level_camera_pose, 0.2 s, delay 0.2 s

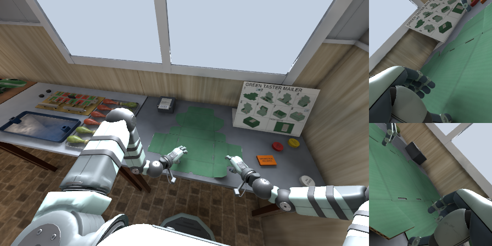R 230 650 279, -13 91 39, -30 -41 86, 32, tips 13 9 105, 12 70 105, 5 37 62, -8 34 56. L -13 670 329, 28 90 32, -59 43 -69, 47, tips 12 -10 104, 18 -70 106, 4 -70 105, -10 -70 102. Base. Camera 697, 0 76 66, 100 0 0
R558663320487591539470459586032t500500500i500500500m500500500r500500500 L497667332528590532441543431047t500500500i500500500m500500500r500500500 B500500500

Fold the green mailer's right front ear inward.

R549662321487591539470459586031r500500499 L497669332528590532441543431057t503510500
